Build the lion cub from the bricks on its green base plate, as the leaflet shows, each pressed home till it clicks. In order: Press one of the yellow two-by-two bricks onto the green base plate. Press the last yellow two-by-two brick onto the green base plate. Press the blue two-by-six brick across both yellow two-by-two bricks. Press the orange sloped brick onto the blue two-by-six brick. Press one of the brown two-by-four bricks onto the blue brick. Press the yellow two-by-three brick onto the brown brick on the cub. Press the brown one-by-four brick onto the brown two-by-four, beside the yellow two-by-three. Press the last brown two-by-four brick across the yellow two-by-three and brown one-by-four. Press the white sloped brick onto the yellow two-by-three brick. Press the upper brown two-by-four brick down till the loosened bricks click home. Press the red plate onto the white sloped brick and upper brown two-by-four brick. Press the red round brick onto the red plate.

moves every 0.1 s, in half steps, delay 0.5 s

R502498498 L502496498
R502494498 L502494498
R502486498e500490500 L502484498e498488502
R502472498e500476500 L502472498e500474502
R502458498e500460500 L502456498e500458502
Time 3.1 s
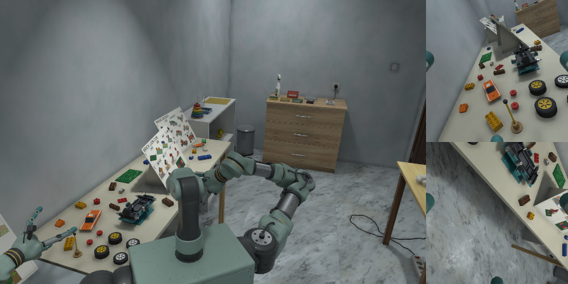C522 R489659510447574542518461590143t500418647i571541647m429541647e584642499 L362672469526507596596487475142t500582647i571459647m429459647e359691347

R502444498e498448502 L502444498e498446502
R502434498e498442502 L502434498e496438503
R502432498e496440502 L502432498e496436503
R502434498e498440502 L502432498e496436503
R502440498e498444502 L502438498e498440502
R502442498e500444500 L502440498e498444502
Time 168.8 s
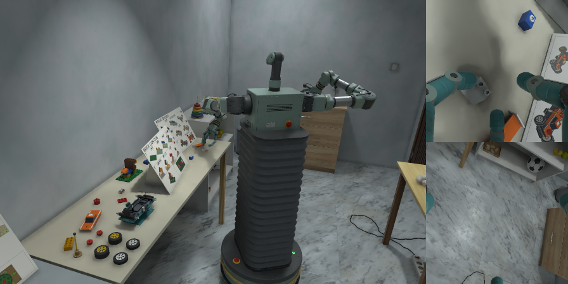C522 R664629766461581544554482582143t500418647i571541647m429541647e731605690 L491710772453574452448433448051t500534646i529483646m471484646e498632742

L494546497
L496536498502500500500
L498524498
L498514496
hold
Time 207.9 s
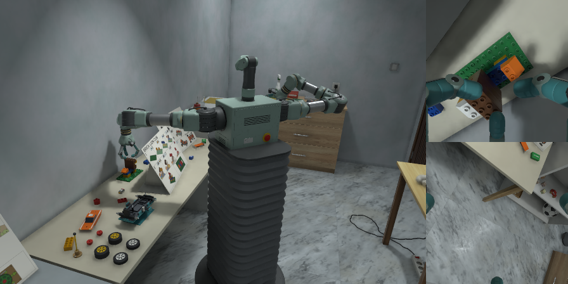C522 R594629722451581533532482593143t500418647i571541647m429541647e678605664 L377693657500600500448500414045t500532634i526485632m474485632e402612597

L512536370498536498500
L512542370500536498500
L511548374500536500500
L510554380500536500500
L509558390500534500500
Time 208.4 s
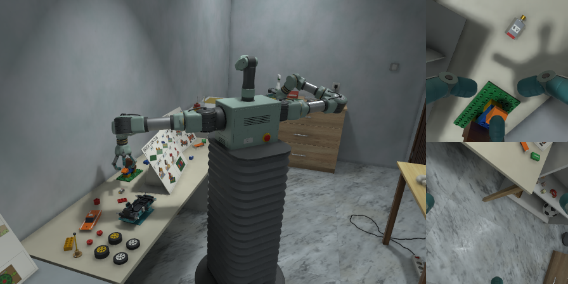C522 R594629722451581533532482593143t500418647i571541647m429541647e677605664 L378698629500600499428500431047t500532633i527485633m473484633e403612572

L509558410500530500500
L508552434500524500500
L505534462
hold
L501504494
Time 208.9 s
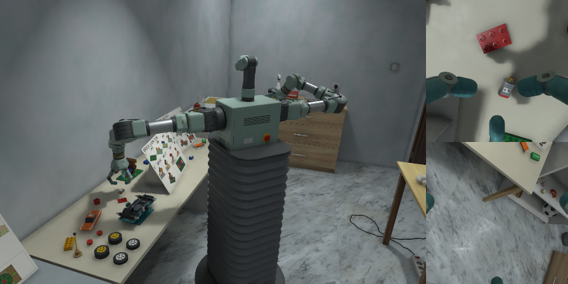C522 R594629722451581533532482593143t500418647i571541647m429541647e677605665 L380708607501600499414500450047t500532633i527484633m473484633e408612554

hold
L502498498
hold
hold
hold
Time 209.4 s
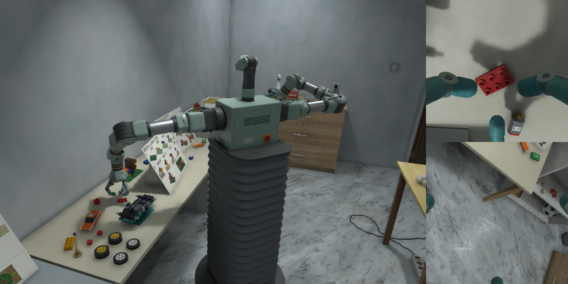C522 R594629722451581533532482593143t500418647i571541647m429541647e677605665 L381716598501600499409500459047t500532633i527484633m473484633e409613552

L500498502
hold
hold
L502496500
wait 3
L502514498
L502532498502502502500
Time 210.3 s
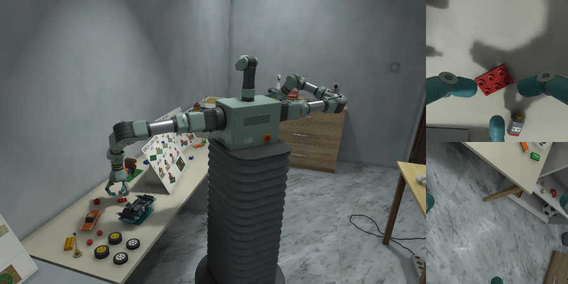C522 R594629722451581533532482593143t500418647i571541647m429541647e677605665 L381716599501600499409500459047t500532633i527484633m473484633e409613552

L504544498
L502544500t500496500i496502500m504502500
L502534500t500495500
L500524500i496502500m504503500
L502514498t500494500i496502500m504503500
Lt500494500i496502500m504503500
L502500498i496502500m505502500
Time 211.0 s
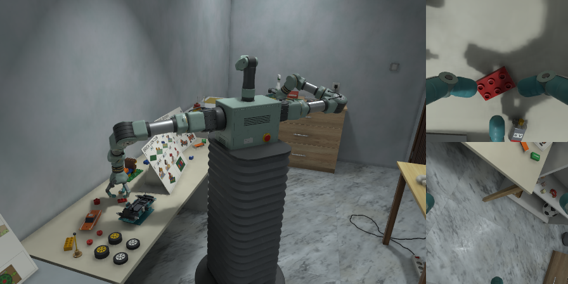C522 R594629722451581533532482593143t500418647i571541647m429541647e677605665 L381722599500600500408500460046t500531633i527485633m473485633e408614555

Lt500497500i496503500m505502500
Lt500497500i496503500m505502500
Lt500497500i496503500m504503500
Lt500496500i496502500m504503500
Lt500501499i498501500m500501500
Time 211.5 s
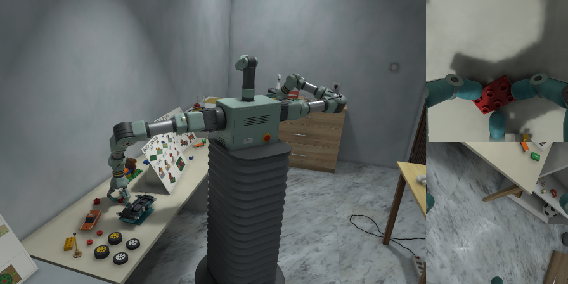C522 R594629722451581533532482593143t500418647i571541647m429541647e677605665 L381725599500600500409500460030t500523633i521488633m480489633e407616557

Lt500492494i489506493m511507492
Lt500485489i481511484m520512483
Lt500485491i483510486m518510486
Lt500485490i482510485m519511485
hold
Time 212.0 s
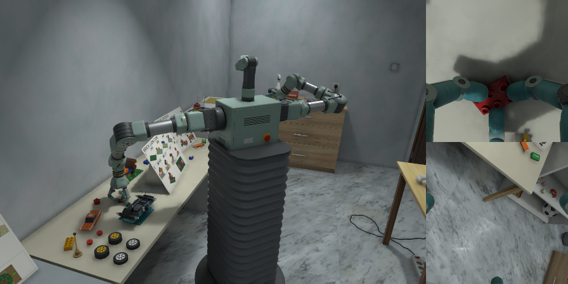C522 R594629722451581533532482593143t500418647i571541647m429541647e677605665 L381725599500600500409500460023t500520634i517491633m484490634e407616557

Lt500484489i481511484m520512484
Lm520512483
Li480512483m521512483
L502492498t500483488i479512482m521513482
L502466500500498500500
L499434506500494500500t500482487i478513480m522513480
L497404526500484500500
L496390550500474498500t500481486i477513479m523514479
L494394580500468498500
L494408602500464498500t500480485i476514478m524514478
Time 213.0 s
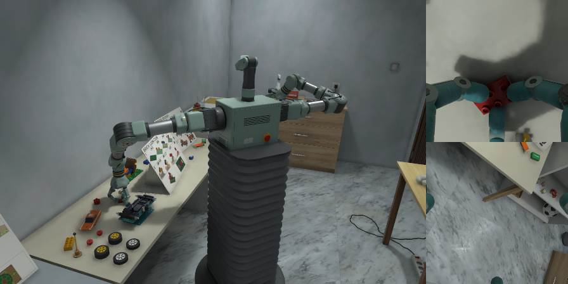C522 R594629722451581533532482593143t500418647i571541647m429541647e677605665 L381723599500600500409500459022t500521633i516491633m484491633e407615557

L492426618500462500500
L491440628500462500500e469500591
L490454632500462500500e469496607
L492462636500464500500
L492470636498464500500
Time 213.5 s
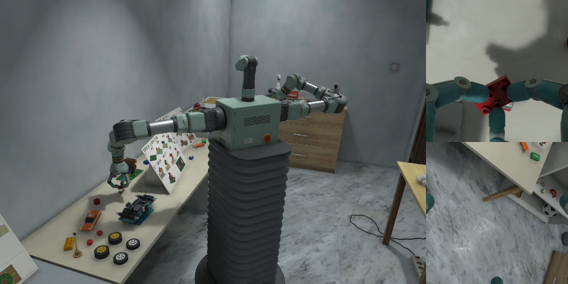C522 R594629722451581533532481593143t500418647i571541647m429541647e677605665 L380703612500600500418500443022t500520633i516491633m484491633e408612555

L491476638500464500500
L491484638500462500500
L491494638500462500500
L492500636500462500500
L492506630500464500500
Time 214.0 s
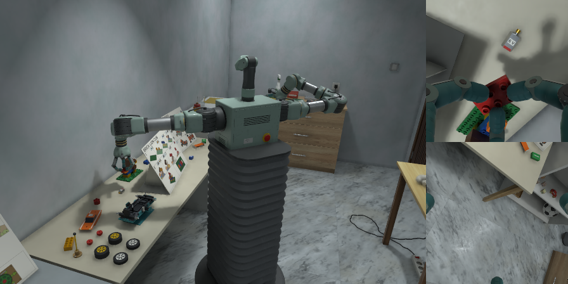C522 R594629722451581533532481593143t500418647i571541647m429541647e677605665 L378695640501600499436500423022t500521633i516491633m484491633e402612576

L493512612500470500500
L495516588502476500500
L498512552
L499506524502492500500
L500500504
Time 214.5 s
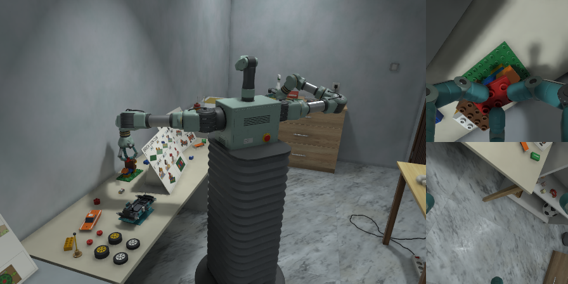C522 R594629722451581533532482593143t500418647i571541647m429541647e677605665 L376694666502600499457500410022t500521633i516491633m484491633e403614605

hold
hold
hold
hold
L502500498496500503500
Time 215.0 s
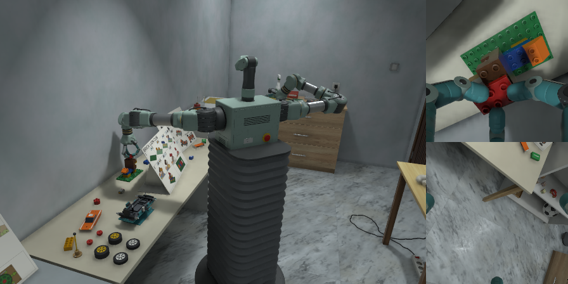C522 R594629722451581533532482593143t500418647i571541647m429541647e677605664 L375696678502600500468500405022t500521633i516491633m484491633e407618619

L502502498491500505500
L504504498
L502506498
L502508498
L500508498
